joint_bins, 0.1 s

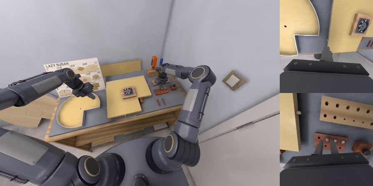R joints 28 53 26 69 -45 64 -6, 577 -344 67, 0 1 -100, 26 -97 -1, 23. L joints 25 31 32 91 -23 64 15, 495 209 201, 0 -26 -96, 2 -96 26, 0. Torso joints 552. Base. Head -14 52. Camera 47 -19 739, 60 -15 -79, -24 -97 0

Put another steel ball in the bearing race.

128 130 127 128 127 126 128 53 128 128 128 128 128 128 128 1 128 128 128 128 128 128
